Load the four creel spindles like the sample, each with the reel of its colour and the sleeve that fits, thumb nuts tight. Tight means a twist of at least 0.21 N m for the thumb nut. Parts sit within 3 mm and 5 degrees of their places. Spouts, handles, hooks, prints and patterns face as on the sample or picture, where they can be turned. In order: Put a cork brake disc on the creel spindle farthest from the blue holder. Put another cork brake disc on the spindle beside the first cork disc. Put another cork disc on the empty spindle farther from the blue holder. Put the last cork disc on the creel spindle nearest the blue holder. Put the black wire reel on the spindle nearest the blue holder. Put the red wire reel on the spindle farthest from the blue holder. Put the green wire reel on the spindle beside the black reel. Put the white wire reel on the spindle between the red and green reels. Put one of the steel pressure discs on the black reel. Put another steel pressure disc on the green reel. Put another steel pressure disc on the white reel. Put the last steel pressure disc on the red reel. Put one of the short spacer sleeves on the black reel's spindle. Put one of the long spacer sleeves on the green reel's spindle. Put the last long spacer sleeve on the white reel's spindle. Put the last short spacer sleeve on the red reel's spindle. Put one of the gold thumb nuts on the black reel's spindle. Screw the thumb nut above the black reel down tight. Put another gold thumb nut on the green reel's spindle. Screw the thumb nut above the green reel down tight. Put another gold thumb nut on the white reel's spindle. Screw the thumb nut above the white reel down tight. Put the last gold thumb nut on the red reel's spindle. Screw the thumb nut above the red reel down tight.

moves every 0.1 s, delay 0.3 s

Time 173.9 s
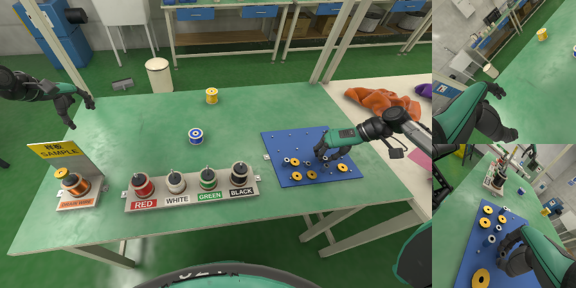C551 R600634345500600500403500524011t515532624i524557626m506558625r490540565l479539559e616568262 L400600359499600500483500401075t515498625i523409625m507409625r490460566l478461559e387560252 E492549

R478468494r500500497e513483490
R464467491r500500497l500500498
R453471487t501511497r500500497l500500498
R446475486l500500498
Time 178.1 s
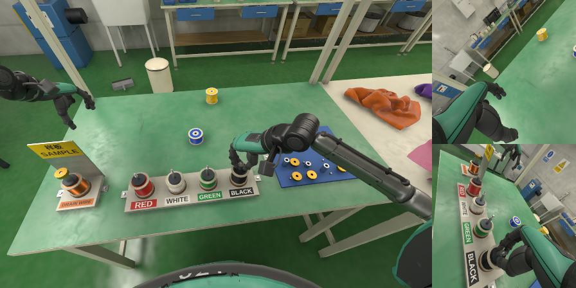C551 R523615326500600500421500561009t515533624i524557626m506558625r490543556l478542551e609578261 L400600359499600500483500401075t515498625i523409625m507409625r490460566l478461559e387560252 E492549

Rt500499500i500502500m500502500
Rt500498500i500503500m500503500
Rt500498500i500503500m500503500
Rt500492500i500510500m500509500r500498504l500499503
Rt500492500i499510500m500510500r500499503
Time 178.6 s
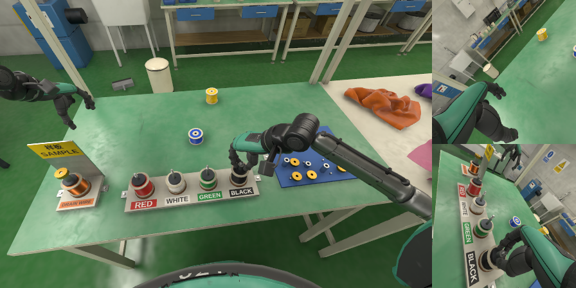C551 R523615326500600500421500561014t515531625i525560626m506560625r490543556l478542551e609578261 L400600359499600500483500401075t515498625i523409625m507409625r490460566l478461559e387560252 E492549

Rt500494500r500498507l501498506
Rr500499504l500499503
Rr500500504l500500503
Rr500500502l500500502
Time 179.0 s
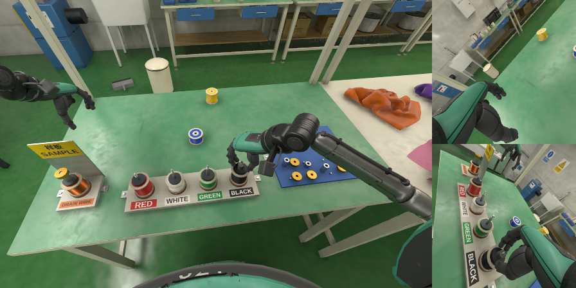C551 R523615326500600500421500561030t515524625i524569626m506569625r490542559l478541553e609578261 L400600359499600500483500401075t515498625i523409625m507409625r490460566l478461559e387560252 E492549

R501491500r500500502
R503475501500501500500r500500502
R512467504r500500502l501500501
R526473509500501500500r500499501
R539486513500502500500r500499501
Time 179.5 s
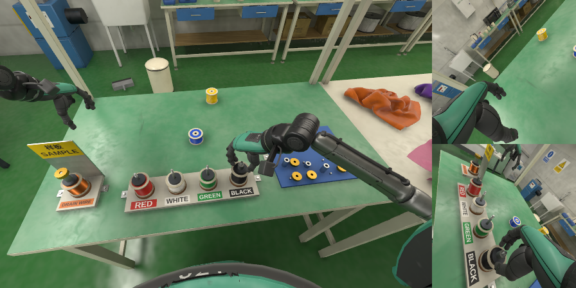C551 R523614326500600500421500561033t515522625i524571626m506571626r490541564l478540558e610577262 L400600359499600500483500401075t515498625i523409625m507409625r490460566l478461559e387560252 E492549

R548498516l500499501
R552507517500502500500
R553512518500503500500
R551518518500503500500
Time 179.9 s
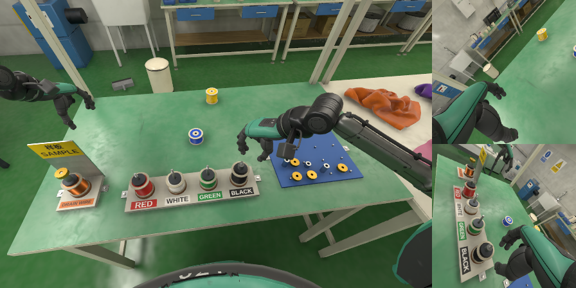C551 R532604329500600500422500563033t515522625i524571626m506571626r490541566l479540559e616570261 L400600359500600500483500401075t515498625i523409625m507409625r490460566l478461559e387560252 E492549

R547524517500503500500
R538533513
R526540509500502499500
R514541504
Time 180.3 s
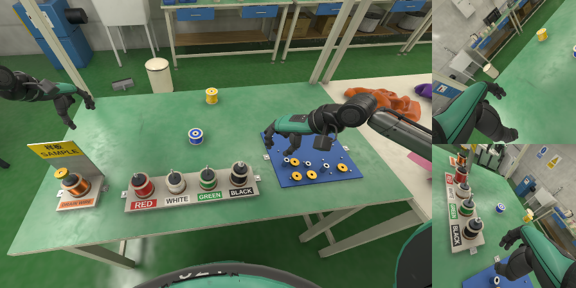C551 R553608336499600500424499565033t515522625i524571626m506571626r490540566l478539559e623559255 L400600359500600500483500401075t515498625i523409625m507409625r490460566l478461559e387560252 E492549

R505535501
R501525500
R499517500
R499510500
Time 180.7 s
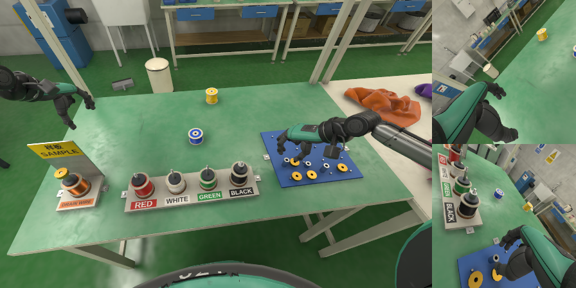C551 R564623340500600500426500567033t515522625i524571626m506571626r490540566l478539559e623561253 L400600359499600500483500401075t515498625i523409625m507409625r490460566l478461559e387560252 E492549

hold
hold
R500499500500501500500
hold
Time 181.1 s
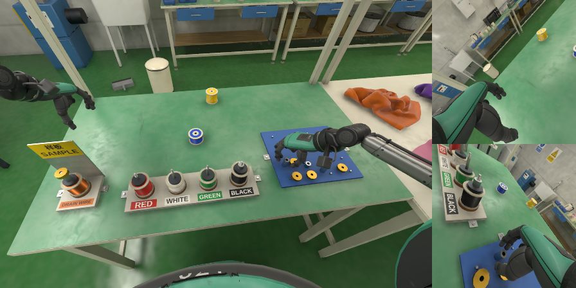C551 R565631340500600500426500567033t515522625i524571626m506571626r490540566l478539559e621566252 L400600359499600500483500401075t515498625i523409625m507409625r490460566l478461559e387560252 E492549

hold
Rt500504500i500495500m500497500
Rt500506500i500493500m500495500
Ri500493500m500495500
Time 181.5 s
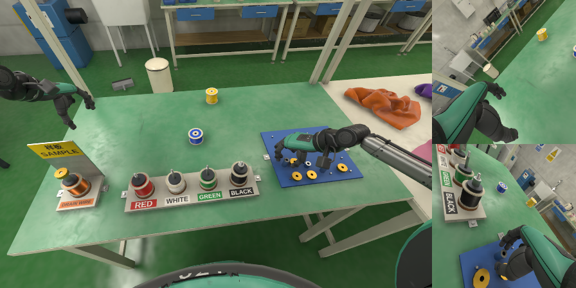C551 R565631340500600500426500568033t515522625i524571626m506571626r490540566l478539559e621566252 L400600359499600500483500401075t515498625i523409625m507409625r490460566l478461559e387560252 E492549

Rt500505500i500493500m500494500
Rt500505500i500493500m500495500
Rt500505500i500493500m500495500
Rt500505500i500493500m500494500
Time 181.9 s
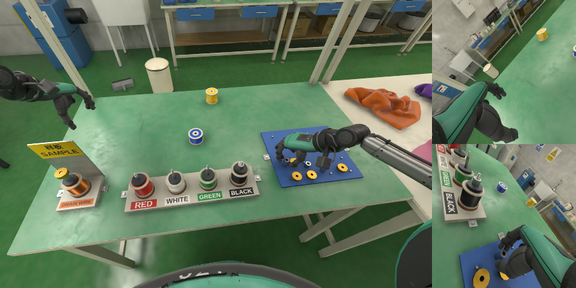C551 R565631340500600500426500568022t515528625i524564626m506566626r490540566l478539559e621566252 L400600359499600500483500401075t515498625i523409625m507409625r490460566l478461559e387560252 E492549

Rt500501500i500497499m500494500
Rm500494500
Rt501505499i499495499m500499499
Rt501511497i499493498m500498498r500500499l501500499
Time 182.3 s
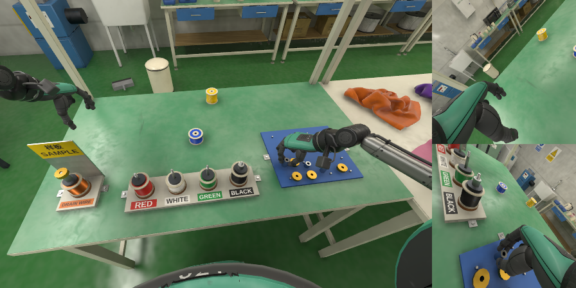C551 R565631340500600500426500568012t515532625i524557627m506560626r490540566l478539559e621566252 L400600359499600500483500401075t515498625i523409625m507409625r490460566l478461559e387560252 E492549

Rt501512497r500500497l501500497
R500499499m500497498
R500491500500499500500i498494498r500500497
R499480500m500496498r500500497l501500498
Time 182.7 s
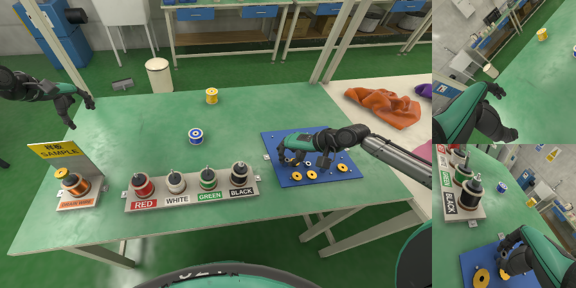C551 R565631340500600500426500568010t514532625i524556626m506559625r490540565l479539559e621566252 L400600359499600500483500401075t515498625i523409625m507409625r490460566l478461559e387560252 E492549

R493466498500497500500i498493498l501501498
R483458495500494500500t502511497r500500497l500501498
R470458492500492500500r500500497l500500498
R460464489500491500500t502513496i498492497m500495498l500500498
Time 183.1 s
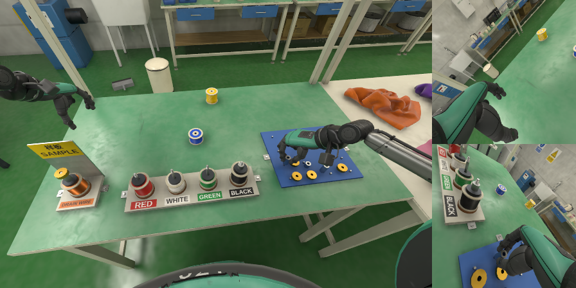C551 R564626340500600500426500567010t514532625i524556626m506559625r490540562l479539556e622564252 L400600359499600500483500401075t515498625i523409625m507409625r490460566l478461559e387560252 E492549

R453471487500489501500r500501497l500501498
R450474487500489501500t502513496
R448477486500488500500l500501499
R447479486500488500500r499501499l500501499
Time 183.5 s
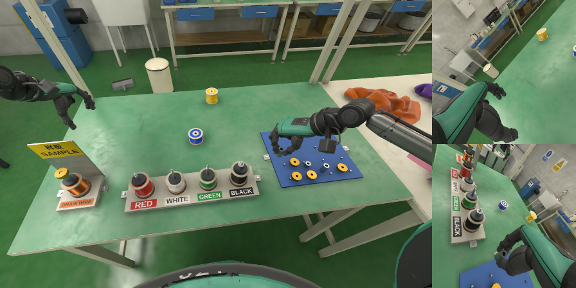C551 R552611336501600500419500558009t514533625i524556626m506559625r491540559l479540553e622561256 L400600359499600500483500401075t515498625i523409625m507409625r490460566l478461559e387560252 E492549

R447482486500488500500
R447483486499489501500
R446485486500489501500r500502499
R446488485500490500500
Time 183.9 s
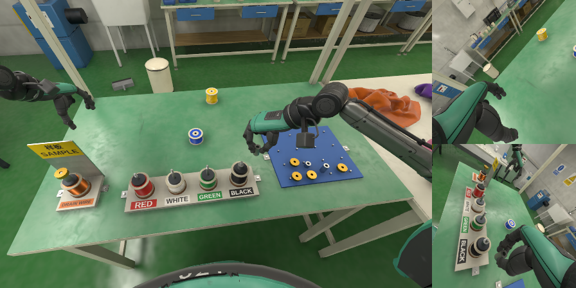C551 R531602331500600500410500544009t514533625i525556626m507559625r490541557l478541552e615569265 L400600359499600500483500401075t515498625i523409625m507409625r490460566l478461559e387560252 E492549

R450496486500491500500
R456503488500493500500
R470513492500495501500
R483518495500496501500
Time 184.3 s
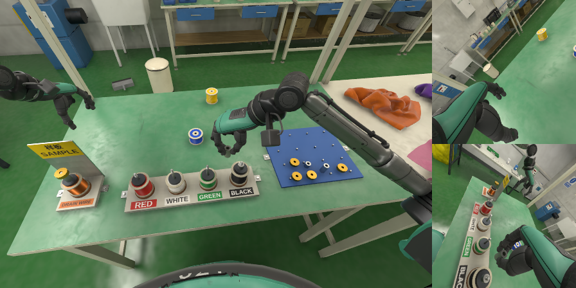C551 R507597325501600500404500529009t514533625i525556626m507559625r490543556l478542551e598577279 L400600359499600500483500401075t515498625i523409625m507409625r490460566l478461559e387560252 E492549

R495515498
R499506499
hold
hold
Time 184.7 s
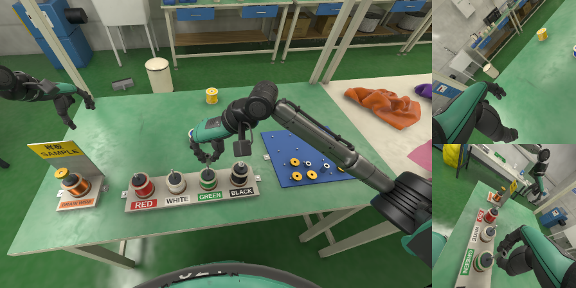C551 R498602322500600500403500524009t514533625i525556626m507559625r490543556l478542551e592580281 L400600359499600500483500401075t515498625i523409625m507409625r490460566l478461559e387560252 E492549

R500502499
R499503498
R499504499
R499504500
R500506501500503500500
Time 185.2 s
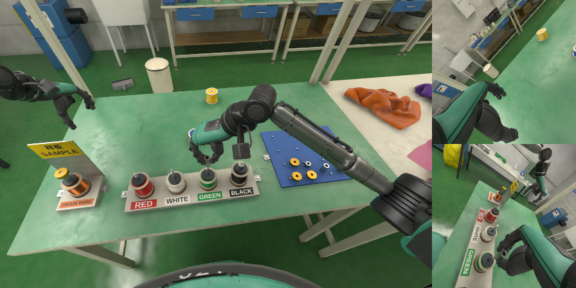C551 R498603322500600500403500524009t514533625i525556626m507559625r490543556l478542551e592581280 L400600359499600500483500401075t515498625i523409625m507409625r490460566l478461559e387560252 E492549

R500507500500506500500
R500507499500512500500
R500506499500517500500
R500505500500520500500
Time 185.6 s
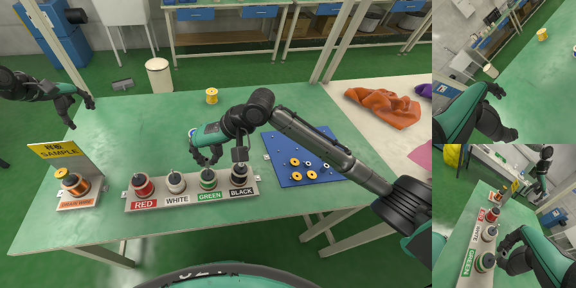C551 R498605322500600500403500525009t514533625i525556626m507559625r490543556l478542551e592581279 L400600359499600500483500401075t515498625i523409625m507409625r490460566l478461559e387560252 E492549

R500506500500520500500
R500512500501517500500
R500517500501514500500t503513496
R500518500500508499500
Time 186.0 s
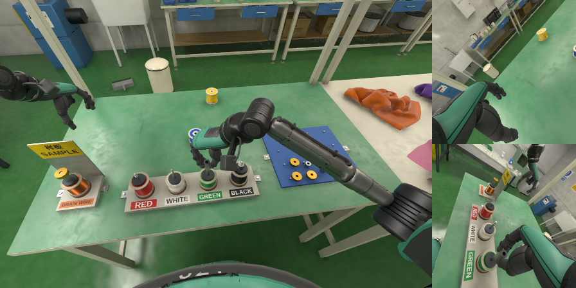C551 R498608322500600500410500544009t514533625i525556626m507559625r490543556l478542551e592584276 L400600359499600500483500401075t515498625i523409625m507409625r490460566l478461559e387560252 E492549

R500515500
R500509500
hold
hold
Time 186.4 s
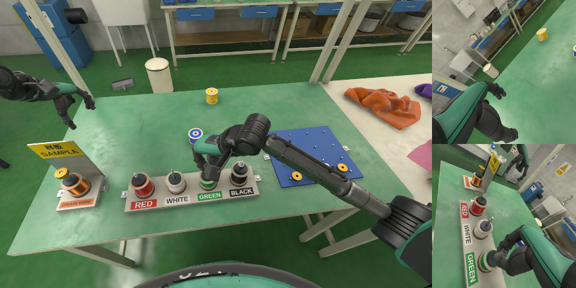C551 R498614322500600500421500561009t515533624i525556626m507559625r490543556l478542551e591587272 L400600359499600500483500401075t515498625i523409625m507409625r490460566l478461559e387560252 E492549

Rt501510497i498494498m499496498
Rt500503499i499498499m500499499
R500500500t500499500i500501500m500501500
Rt500499500i500501500m501502500
Rt500499500i500502500m500502500
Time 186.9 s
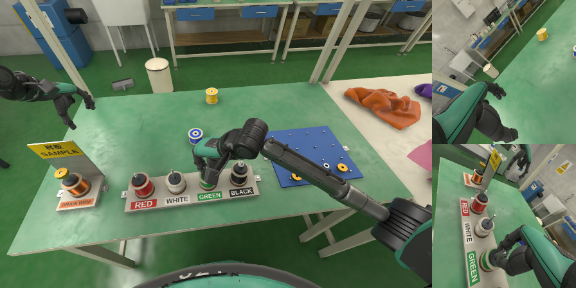C551 R498616322500600500421500561009t515533624i525556626m506559625r490543556l478542551e591587271 L400600359499600500483500401075t515498625i523409625m507409625r490460566l478461559e387560252 E492549

Rt500498500i500502500m500503500
Rt500495499i500507499m500505500r500499501l500499501
Rt500490499i499514499m500510500r500500503l500498504
Rt500493500i499512499m500508500r500499504l500499503
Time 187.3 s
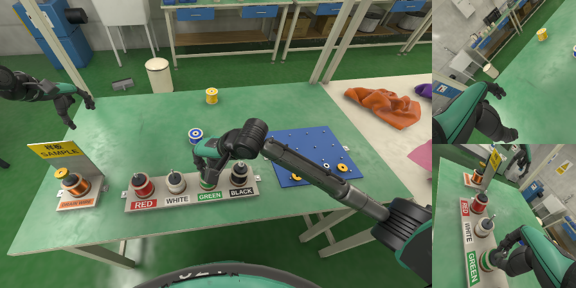C551 R498616322500600500421500561013t515531625i525557626m507561625r490543556l478542551e591587271 L400600359499600500483500401075t515498625i523409625m507409625r490460566l478461559e387560252 E492549

Rr500498507l501499506
Ri500502500l501499504
Rr500500503l501499504
R501497500r500500502l500500502
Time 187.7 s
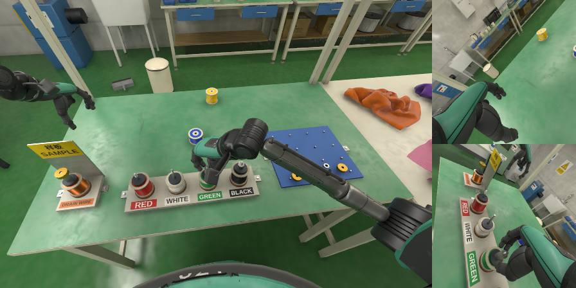C551 R498616322500600500421500561031t515523624i524569625m507569625r490543559l478540554e591587271 L400600359499600500483500401075t515498625i523409625m507409625r490460566l478461559e387560252 E492549

R503481500500498500500r500500502
R508465501500496500500l500500501
R521462503500493500500
R536471504500490500500
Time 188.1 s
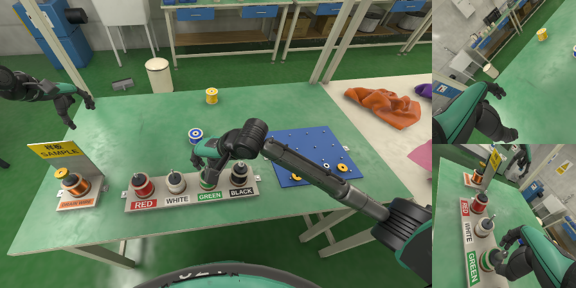C551 R498616322500600500421500561034t515522624i524571625m507571625r490541564l479539559e591587272 L400600359499600500483500401075t515498625i523409625m507409625r490460566l478461559e387560252 E492549

R549484506500487501500
R556494507500485501500
R559502507499484500500e540471477
R559505507499483500500e534472478
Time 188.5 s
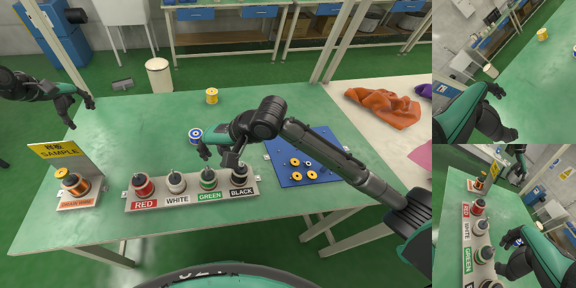C551 R506603323500600500416500554034t515522625i524571625m507571625r490541566l479539560e598581274 L400600359500600500483500401075t515498625i523409625m507409625r490460566l478461559e387560252 E492549

R558508507499483500500
R557510508500482500500
R557511508500482500500
R558512507500481500500
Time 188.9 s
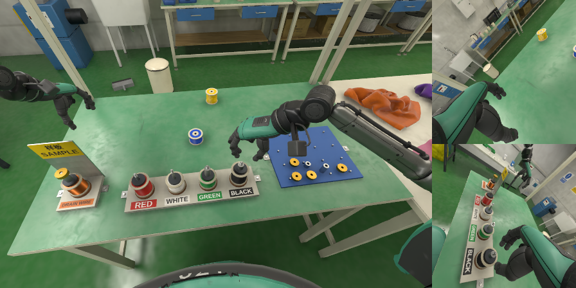C551 R528602326500600500406500534034t515522625i524571625m507571625r490541566l479539560e614570266 L399600359499600500483500401075t515498625i523409625m507409625r490460566l478461559e387560252 E492549

R558513507500482500500
R557513507500482500500
R556514507500482499500
R556515507500483499500
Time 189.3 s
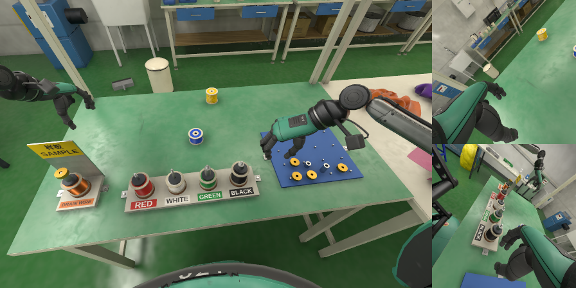C551 R551606329499600500401499510034t515522625i524571625m507571625r490541566l479539560e621561260 L400600359500600500483500401075t515498625i523409625m507409625r490460566l478461559e387560252 E492549

R556518507500484499500
R554520507500485499500
R548525506500486499500
R538529504500489499500
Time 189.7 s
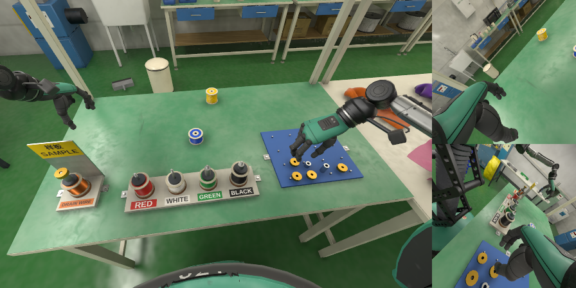C551 R574612332499600500401499486034t515522625i524571625m507571625r490541566l479539560e622559260 L400600359500600500483500401075t515498625i523409625m507409625r490460566l478461559e387560252 E492549

R523531503500493499500
R509529501500496498500
R501522500
R500514500
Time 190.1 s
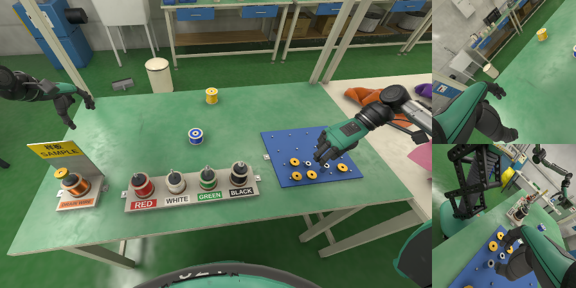C551 R595623334499600500406499467034t515522625i524571625m507571625r490541566l479539560e618563265 L400600359499600500483500401075t515498625i523409625m507409625r490460566l478461559e387560252 E492549

R500507500
hold
hold
hold
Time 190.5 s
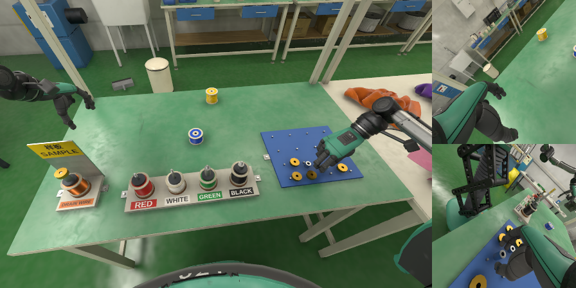C551 R596630334500600500406500465034t515522625i524571625m507571625r490541566l479539560e616566266 L400600359499600500483500401075t515498625i523409625m507409625r490460566l478461559e387560252 E492549

Rt500503500i500498500m500498500
Rt500506500i500496500m500495500
Ri500495500
Rt500505500i500495500m500495500
Rt500505500i500495500m500495500
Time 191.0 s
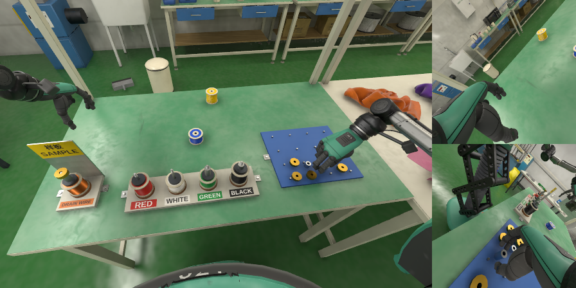C551 R596631334500600500406500465031t515524625i524570625m506570625r490541566l479539560e616566266 L400600359499600500483500401075t515498625i523409625m507409625r490460566l478461559e387560252 E492549

Ri500495500m500495500
Rt500504500i500495500m500495500
Rt500505500i500495500m500495500
Rt500505500i500495500m500495500
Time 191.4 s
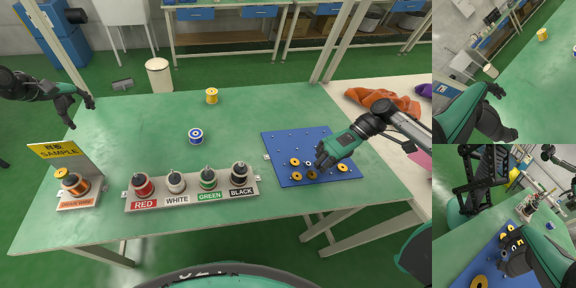C551 R596631334500600500406500465017t515531625i524563625m506563625r490541566l479539560e616566266 L400600359499600500483500401075t515498625i523409625m507409625r490460566l478461559e387560252 E492549

Rt500500499i500495500m499500500
Rt500505498i499499499m500498498
Rt501510497i499498499m500496498r500500498l500500498
R500498500r500500497l501500497
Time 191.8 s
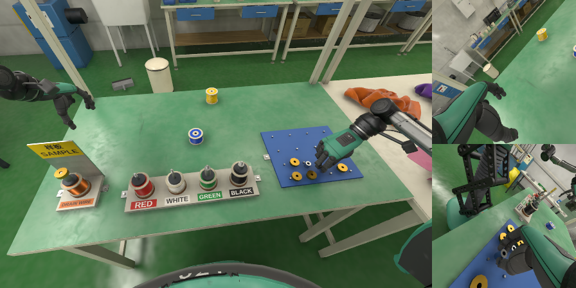C551 R596631334500600500406500465012t515532625i524559626m507560626r490541566l479539560e616566266 L400600359499600500483500401075t515498625i523409625m507409625r490460566l478461559e387560252 E492549

R500490500i499497499
R498478500i499496498r500500497l501501497
R492464499500502500500m499495498r500500497
R483455498500504500500l500500498
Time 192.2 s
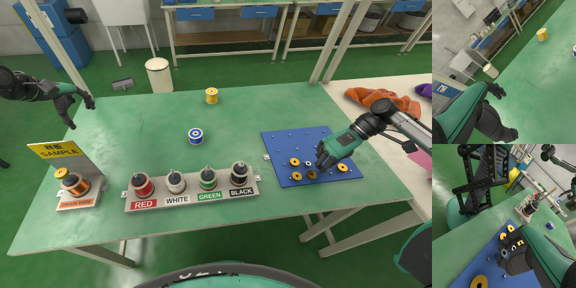C551 R596631334500600500406500465011t515534624i524560626m507560626r490541563l479539557e616566266 L400600359499600500483500401075t515498625i523409625m507409625r490460566l478461559e387560252 E492549

R469456495500505501500m500494498r500500497l500500498
R456464494500505501500t500510497i499495499m500494497l500500498e508488494
R447473493499506501500t500511497r500501497l500501498
R444479493499506500500l500501498
